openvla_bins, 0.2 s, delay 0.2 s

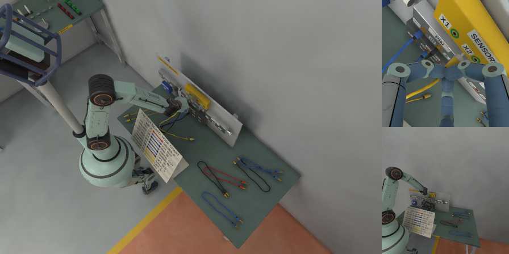R -27 -151 1408, 33 -21 92, 90 36 -24, 1, tips 0 -7 134, 6 4 130, -7 8 135. Base. Camera 2278, -2 -43 -90

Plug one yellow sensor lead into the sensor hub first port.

124 123 133 131 126 126 0 128 127 129 129 129 129 127 129 129 128 128 128
